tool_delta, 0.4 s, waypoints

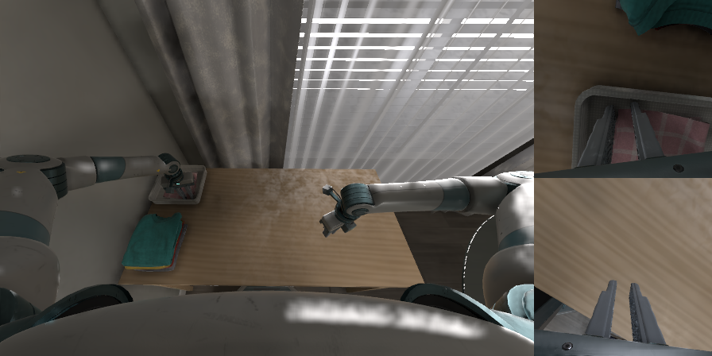R 239 678 227, 0 100 0, 91 0 42, 20. L -406 804 452, -4 100 -1, -97 -4 -26, 24. Base. Head 0 54. Camera 1591, 0 82 58, 100 0 0

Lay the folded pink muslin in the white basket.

R500500500500500500500 L502500512500500500500 B500500500
